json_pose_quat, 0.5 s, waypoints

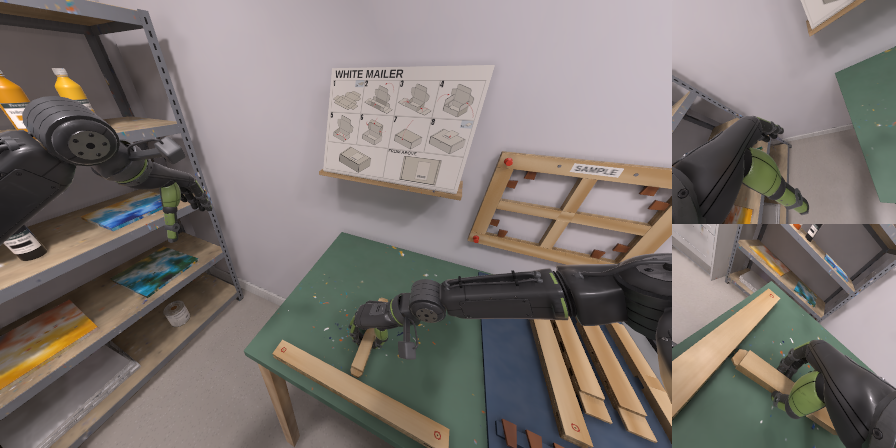R 435 -61 24, -1 0 -100, 37 93 -1, 23, tips 15 28 124, 24 66 125, 6 66 125, -10 42 56, -22 41 51. L 502 331 337, 1 0 -100, -100 0 -1, 96, tips 15 12 123, 21 -106 124, 4 -106 125, -13 -107 122, -28 -104 102. Base. Camera 112 5 587, 84 4 -54, 5 -100 0
{"right": {"position": [0.435, -0.061, 0.024], "rotation": [0.003, -0.190, -0.982, 0.003], "gripper": 0.023, "thumb": [0.015, 0.028, 0.124], "index": [0.024, 0.066, 0.125], "middle": [0.006, 0.066, 0.125], "ring": [-0.010, 0.042, 0.056], "little": [-0.022, 0.041, 0.051]}, "left": {"position": [0.502, 0.331, 0.337], "rotation": [0.003, -0.706, 0.708, -0.004], "gripper": 0.096, "thumb": [0.015, 0.012, 0.123], "index": [0.021, -0.106, 0.124], "middle": [0.004, -0.106, 0.125], "ring": [-0.013, -0.107, 0.122], "little": [-0.028, -0.104, 0.102]}, "base": [0.000, 0.000, 0.000]}

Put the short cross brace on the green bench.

{"right": {"position": [0.435, -0.061, 0.019], "gripper": 0.008, "thumb": [0.016, 0.048, 0.118], "index": [0.023, 0.058, 0.122], "middle": [0.006, 0.055, 0.121], "ring": [-0.010, 0.042, 0.057], "little": [-0.021, 0.041, 0.051]}, "left": {"rotation": [0.004, -0.706, 0.708, -0.003]}}
